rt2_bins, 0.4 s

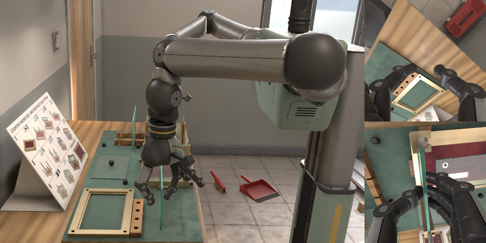R 428 -277 150, 0 12 -99, 0 99 12, 0, tips 0 -10 144, 23 6 146, 0 6 146, -23 6 146. L 457 385 218, 0 -1 -100, 82 57 0, 26, tips 0 23 145, 23 -102 129, 0 -21 146, -23 -99 132. Base. Camera 476 1161 656, -7 -95 -32, -100 6 5

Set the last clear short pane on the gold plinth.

0 128 128 128 128 128 128 227 128 105 137 128 144 132 128 147 133 128 145 132 128 128 128 128 128 128 203 128 128 128 128 128 128 128 128 128 128 128 128 128 128 128
